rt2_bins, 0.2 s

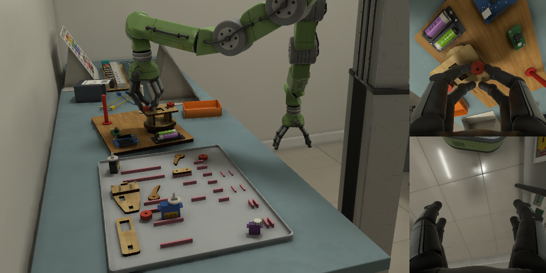R 71 -458 601, 0 0 -100, 99 13 0, 126, tips 18 -74 147, 18 74 147, -18 74 147, -18 -74 147. L 603 -23 924, -1 -10 -100, 99 -16 1, 19, tips 18 17 147, 18 -19 147, -18 -10 144, -18 9 144. Base. Camera 313 1284 1314, 8 -93 -36, -100 -7 -3

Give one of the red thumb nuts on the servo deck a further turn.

0 128 128 128 128 128 128 0 128 128 128 128 128 128 128 128 128 128 128 128 125 128 128 128 128 82 247 129 125 127 128 131 126 128 130 127 128 126 127 128 128 128
